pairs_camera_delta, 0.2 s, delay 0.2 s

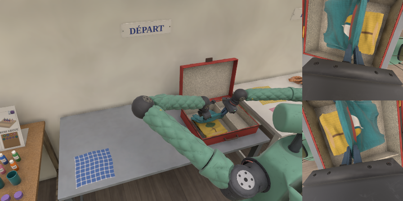R 534 105 1557, -41 69 60, -27 -72 64, 8. L 399 130 1519, 27 56 78, 32 71 -62, 8. Base. Camera 1192, 1 -78 -62

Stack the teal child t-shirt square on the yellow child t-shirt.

R: position x=+9 y=+42 z=+2 rotation rx=-2.3 ry=-0.3 rz=-0.9 grip=-3 | L: position x=+7 y=+42 z=+2 rotation rx=-2.3 ry=+0.3 rz=-0.3 grip=-4 | base forward=+0 left=+0 turn_left=+0.0
